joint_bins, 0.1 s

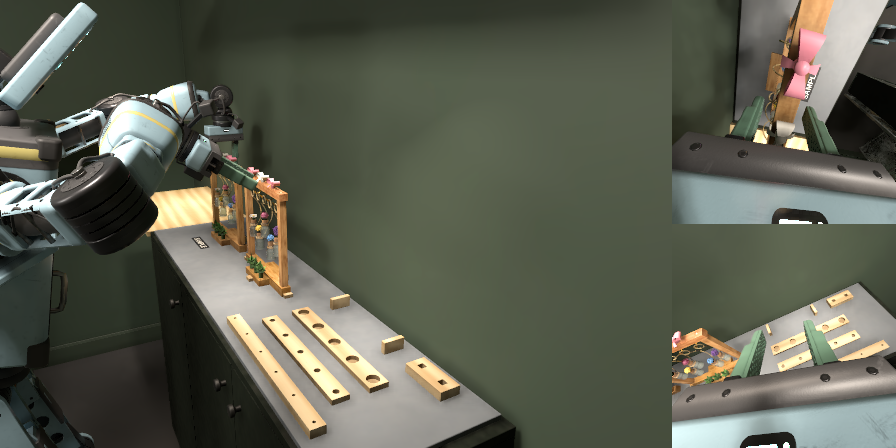R joints 129 66 -87 138 61 -94 -98, 437 -301 373, 81 -19 -55, -24 -97 -2, 50. L joints 120 33 -103 51 -76 98 -72, 597 348 274, 0 -1 -100, -100 -2 0, 51. Torso joints 502. Base. Camera 107 -1226 602, 47 83 -31, 87 -49 1

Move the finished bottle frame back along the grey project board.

128 128 128 128 128 128 128 115 128 128 128 128 128 128 128 24 128 128 128 128
